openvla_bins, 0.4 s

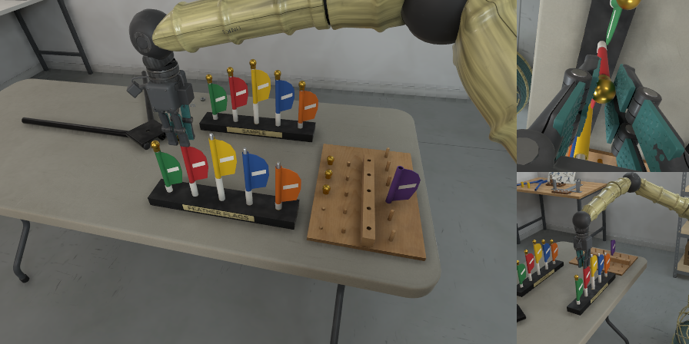R -183 -86 751, 5 74 67, 25 -66 71, 17. Camera 1394, -5 -75 -66

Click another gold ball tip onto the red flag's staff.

128 133 133 128 128 128 0
